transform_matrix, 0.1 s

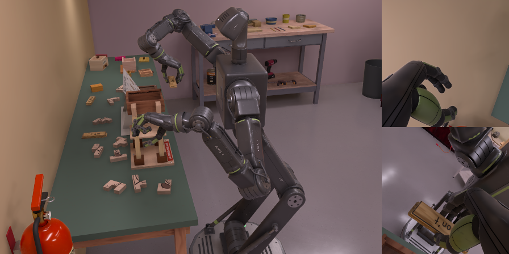R 295 -172 390, 1 -10 -100, -99 -17 1, 28, tips 15 24 125, 21 67 125, 5 66 125, -12 64 122, -28 64 110. L 411 389 388, 68 0 -73, -61 55 -57, 33, tips 15 -23 124, 24 -71 125, 6 -71 125, -10 -40 66, -21 -39 59. Base. Camera 310 1461 952, -5 -89 -44, -100 7 -3
right matrix: 0.170 -0.985 0.009 0.295 -0.980 -0.170 -0.099 -0.172 0.099 0.007 -0.995 0.390; gripper: 0.028; thumb: 0.015 0.024 0.125; index: 0.021 0.067 0.125; middle: 0.005 0.066 0.125; ring: -0.012 0.064 0.122; little: -0.028 0.064 0.110
left matrix: -0.408 -0.609 0.680 0.411 -0.833 0.554 -0.004 0.389 -0.374 -0.567 -0.734 0.388; gripper: 0.033; thumb: 0.015 -0.023 0.124; index: 0.024 -0.071 0.125; middle: 0.006 -0.071 0.125; ring: -0.010 -0.040 0.066; little: -0.021 -0.039 0.059
base: 0.000 0.000 0.000

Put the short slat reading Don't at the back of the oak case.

right matrix: 0.178 -0.984 0.018 0.311 -0.979 -0.179 -0.100 -0.173 0.101 0.000 -0.995 0.358; gripper: 0.013; thumb: 0.014 0.036 0.123; index: 0.021 0.061 0.124; middle: 0.004 0.063 0.124; ring: -0.013 0.061 0.121
left matrix: -0.409 -0.610 0.679 0.412 -0.832 0.554 -0.003 0.389 -0.374 -0.567 -0.734 0.388; index: 0.024 -0.072 0.125
